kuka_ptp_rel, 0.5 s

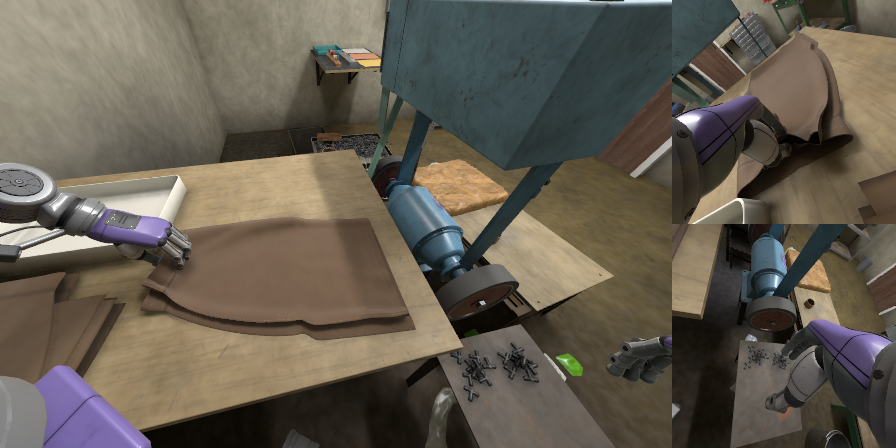R joints -35 90 67 139 74 -73 43, 373 -285 75, -26 -4 -97, 96 14 -26, 69, tips 15 4 124, 21 89 125, 4 89 126, -12 90 122. L joints 126 121 -107 109 124 -63 -77, 275 456 22, 3 -4 -100, -61 79 -5, 0, tips 17 -47 121, 21 -63 125, 4 -61 124, -13 -58 122. Torso joints 330. Base. Head 26 46. Camera 186 35 411, 63 30 -72, 43 -90 0

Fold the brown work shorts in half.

R: GRIP(69.4)
L: PTP_REL {A1 -2.99, A2 -1.42, A3 10.59, A4 5.52, A5 -2.45, A6 -3.23, A7 11.44}
L: SET_thumb({thumb_x -0.5, thumb_y -1.0, thumb_z -0.8})
L: SET_middle({middle_x 0.2, middle_y 1.3, middle_z -0.1})
L: SET_ring({ring_x 0.0, ring_y 1.6, ring_z 0.8})
